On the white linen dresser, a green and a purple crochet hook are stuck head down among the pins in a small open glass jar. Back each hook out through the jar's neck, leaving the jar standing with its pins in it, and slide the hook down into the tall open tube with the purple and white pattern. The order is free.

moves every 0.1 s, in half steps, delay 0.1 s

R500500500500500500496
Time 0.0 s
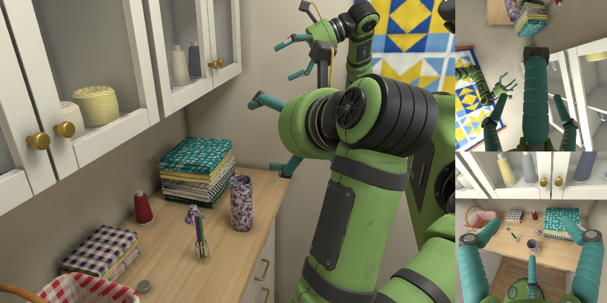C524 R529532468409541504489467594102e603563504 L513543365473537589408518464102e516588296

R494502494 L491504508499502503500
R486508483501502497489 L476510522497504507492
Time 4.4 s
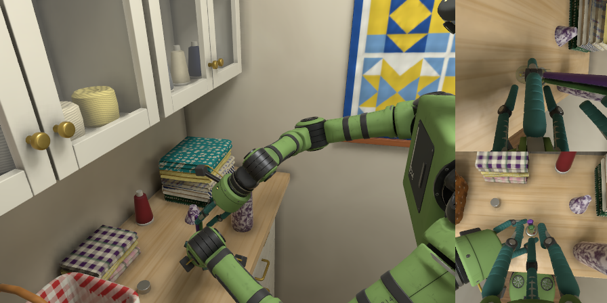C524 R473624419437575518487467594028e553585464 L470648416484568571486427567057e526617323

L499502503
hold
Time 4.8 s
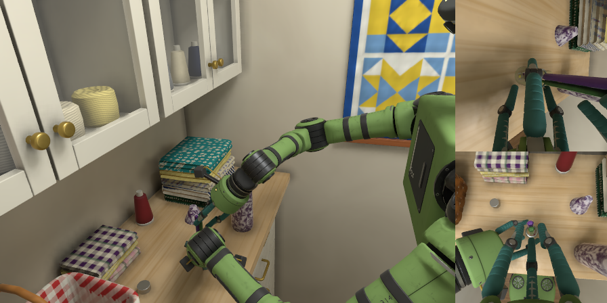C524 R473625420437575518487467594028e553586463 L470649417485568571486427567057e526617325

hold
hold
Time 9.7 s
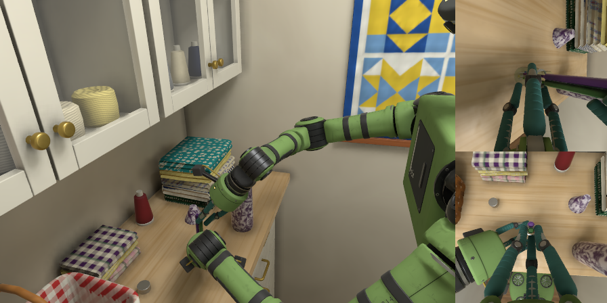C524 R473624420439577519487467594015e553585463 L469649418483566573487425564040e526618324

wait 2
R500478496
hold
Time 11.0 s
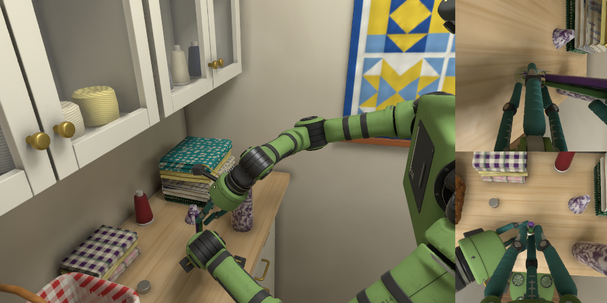C524 R473624420439577519487467594015e552584463 L469648418483565574487424564040e526618324

hold
hold
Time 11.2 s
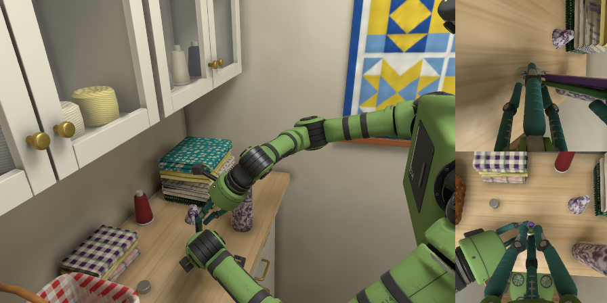C524 R473623420439577519487467594015e552584463 L469648418483565574487424564040e526618324

hold
hold
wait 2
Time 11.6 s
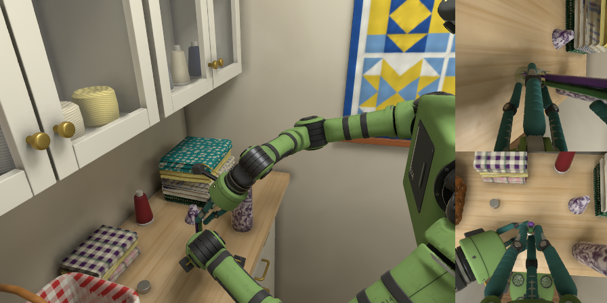C524 R473623420439577519487467594015e552584463 L469648418483565574487424564040e526618324

hold
hold
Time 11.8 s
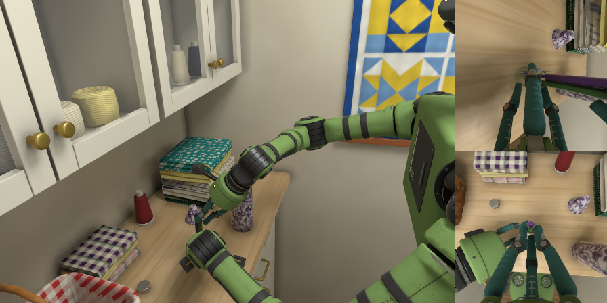C524 R473623420439577519488467594015e552584463 L469648418482565574487424564040e526618324

R501480497
hold
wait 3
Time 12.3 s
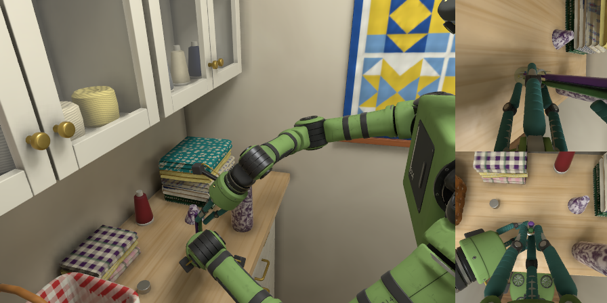C524 R473623420439577519488467594015e552584463 L469648418482565574487424564040e526618324

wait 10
L508530495
R501484497
hold
L508530497492502495500
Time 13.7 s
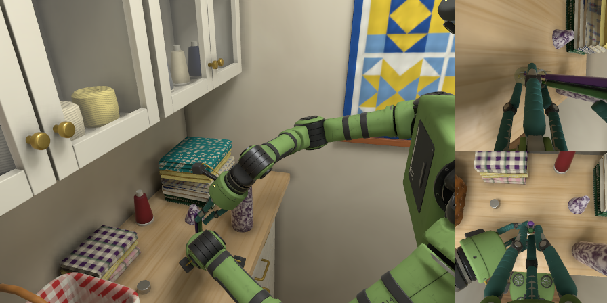C524 R473623420439577519488467594015e552584463 L469648417482565574486424564040e526618324

R502484499
hold
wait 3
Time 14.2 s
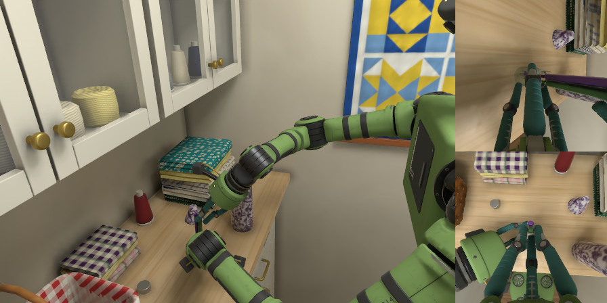C524 R473623420438576519488467594015e552584463 L469648417482565574486424564040e526618324

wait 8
R501486497 L508528497
R501488497
hold
L508526497
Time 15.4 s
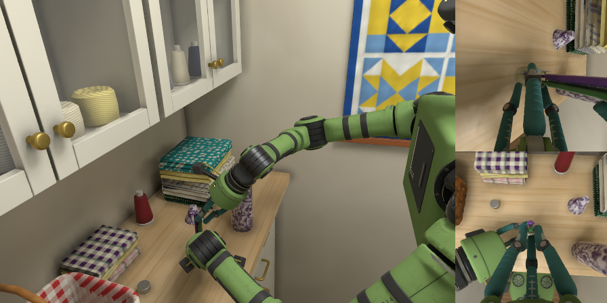C524 R473622420438576519488467594015e552584463 L469648417482565573486424564040e526618324

hold
hold
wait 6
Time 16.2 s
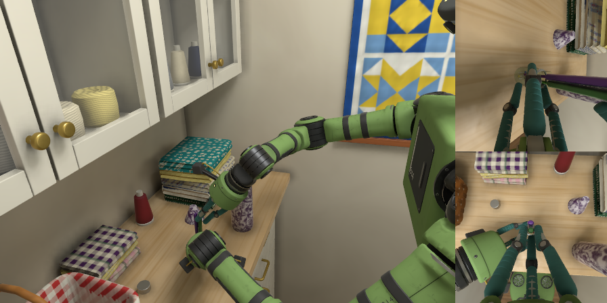C524 R473622420438576519488467594015e552584463 L469648417482566573486425564040e526618324

hold
hold
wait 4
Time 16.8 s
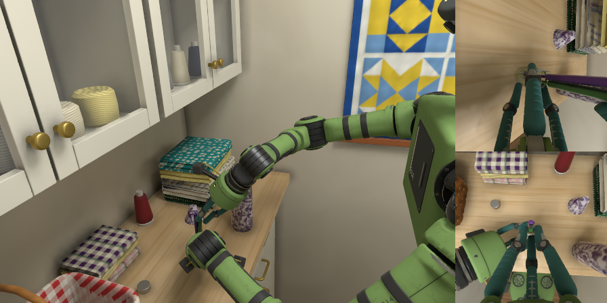C524 R473622420438576519488467594015e552584463 L469648417482566573486425564040e526618324

hold
hold
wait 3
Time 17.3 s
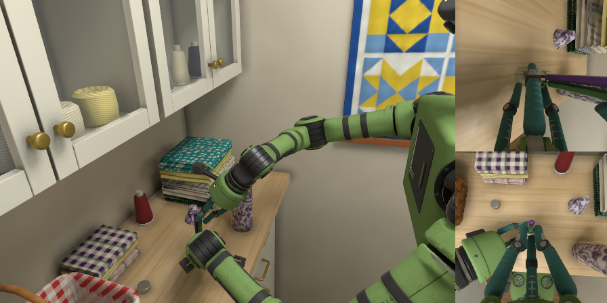C524 R473622420438576519488467594015e552584463 L469649417482566573485425564040e526618324

R502488499
hold
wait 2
